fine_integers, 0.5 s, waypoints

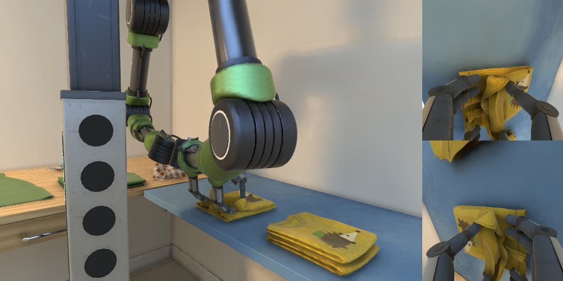R 275 -34 852, 50 6 -86, -86 -10 -51, 43, tips 0 -30 145, 12 29 146, -12 29 146. L 255 92 852, 50 6 -86, 86 9 51, 42, tips 0 30 145, 12 -29 146, -12 -29 146. Base. Camera -178 -701 1133, 48 87 -12, 88 -48 2
27477,-3354,85226,-20152,18038,-4907,4256,0,-3033,14511,1152,2935,14646,-1151,2931,14649,25502,9206,85232,18251,20391,5545,4243,0,3033,14518,1151,-2931,14636,-1152,-2908,14644,0,0,0

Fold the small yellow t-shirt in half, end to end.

26467,-3468,85261,-21165,18936,-3635,4256,0,-3105,14498,1152,2950,14651,-1152,2939,14626,24491,9099,85241,19052,21306,4071,4237,0,3041,14488,1151,-2943,14630,-1151,-2936,14615,-26,26,-1
